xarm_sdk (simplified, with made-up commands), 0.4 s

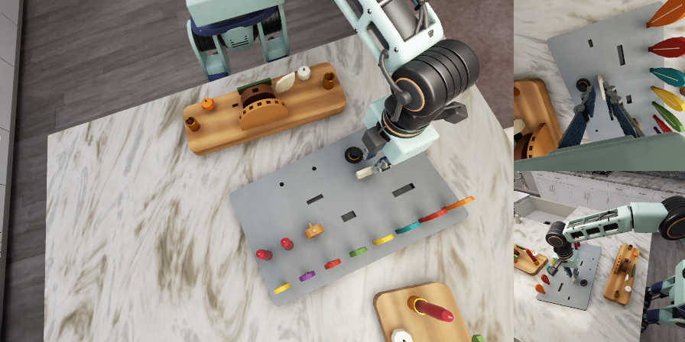R 631 257 112, -1 -1 -100, 97 25 -2, 21. Camera 811 76 700, -33 -11 -94, 16 97 -17
arm.set_servo_cartesian([631.4, 256.6, 112.0, -179.1, 0.3, 104.5])
arm.set_gripper_position(128)

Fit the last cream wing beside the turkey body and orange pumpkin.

arm.set_servo_cartesian([634.1, 258.2, 103.0, -179.5, 0.4, 104.7])
